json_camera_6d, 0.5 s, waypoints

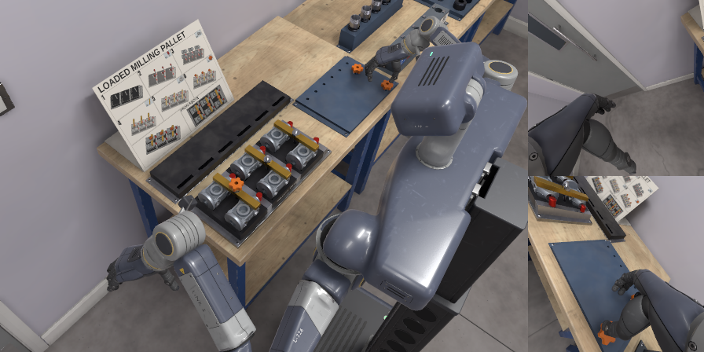R 403 -337 1668, -3 59 81, -98 -16 8, 56, tips 15 11 124, 24 83 125, 6 83 125, -10 40 66, -22 39 60. L -241 215 1000, 4 69 72, 97 15 -20, 96, tips 15 12 123, 21 -106 124, 4 -106 125, -13 -107 122, -28 -104 102. Base. Camera 1215, 3 -59 -81
{"right": {"position": [0.403, -0.337, 1.668], "rotation": [-0.177, 0.793, -0.583, -0.984, -0.163, 0.077], "gripper": 0.056, "thumb": [0.015, 0.011, 0.124], "index": [0.024, 0.083, 0.125], "middle": [0.006, 0.083, 0.125], "ring": [-0.010, 0.040, 0.066], "little": [-0.022, 0.039, 0.060]}, "left": {"position": [-0.241, 0.215, 1.000], "rotation": [0.243, -0.710, 0.661, 0.969, 0.148, -0.198], "gripper": 0.096, "thumb": [0.015, 0.012, 0.123], "index": [0.021, -0.106, 0.124], "middle": [0.004, -0.106, 0.125], "ring": [-0.013, -0.107, 0.122], "little": [-0.028, -0.104, 0.102]}, "base": [0.000, 0.000, 0.000]}

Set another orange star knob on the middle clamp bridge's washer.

{"right": {"position": [0.441, -0.345, 1.705], "rotation": [-0.081, 0.806, -0.587, -0.996, -0.085, 0.022], "gripper": 0.057, "thumb": [0.014, 0.011, 0.124], "index": [0.024, 0.083, 0.126], "middle": [0.006, 0.083, 0.125], "ring": [-0.010, 0.040, 0.066], "little": [-0.021, 0.040, 0.060]}, "left": {"position": [-0.241, 0.215, 1.001], "rotation": [0.243, -0.710, 0.661, 0.969, 0.148, -0.197], "gripper": 0.096, "thumb": [0.015, 0.012, 0.123], "index": [0.021, -0.106, 0.124], "middle": [0.004, -0.106, 0.125], "ring": [-0.013, -0.107, 0.122], "little": [-0.028, -0.104, 0.102]}, "base": [0.000, 0.000, 0.000]}
